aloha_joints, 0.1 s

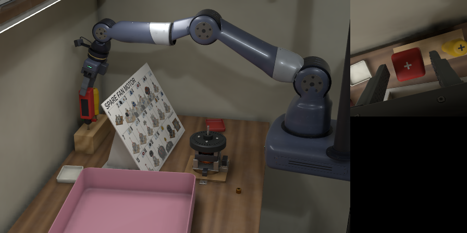R joints -7 72 19 1 69 -1, 806 91 228, 35 5 -94, 13 -99 0, 62. Torso joints 572. Base. Camera -75 1651 912, 31 -86 -41, -94 -34 0
[-0.118, 1.251, 0.324, 0.010, 1.207, -0.018, 0.56, 0.572, 0.000, 0.000, 0.000]

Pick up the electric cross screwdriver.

[-0.117, 1.313, 0.291, 0.012, 1.170, -0.018, 0.56, 0.572, 0.000, 0.000, 0.000]
